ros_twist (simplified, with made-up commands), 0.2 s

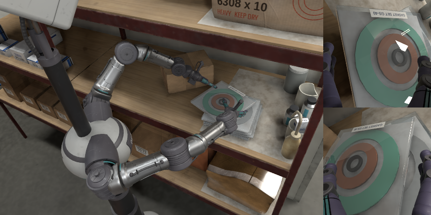R 555 41 1241, 53 74 -41, 66 -67 -35, 83, tips 0 -50 96, 8 49 97, -8 49 97. L 510 195 1251, 75 -18 -63, 9 -92 38, 83, tips 0 50 96, 8 -49 97, -8 -49 97. Camera 172 -671 2033, 9 71 -70, 97 -23 -11

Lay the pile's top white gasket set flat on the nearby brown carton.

right_twist: {linear: {x: -0.009, y: 0.015, z: -0.047}, angular: {x: 0.00, y: 0.00, z: 0.00}}
right_gripper: {position: 0.083}
right_thumb: {thumb_x: 0.000, thumb_y: 0.000, thumb_z: 0.000}
right_index: {index_x: 0.000, index_y: 0.000, index_z: 0.000}
right_middle: {middle_x: 0.000, middle_y: 0.000, middle_z: 0.000}
left_twist: {linear: {x: 0.001, y: -0.015, z: -0.077}, angular: {x: -0.01, y: -0.01, z: 0.03}}
left_gripper: {position: 0.083}
left_thumb: {thumb_x: 0.000, thumb_y: 0.000, thumb_z: 0.000}
left_index: {index_x: 0.000, index_y: 0.000, index_z: 0.000}
left_middle: {middle_x: 0.000, middle_y: 0.000, middle_z: 0.000}
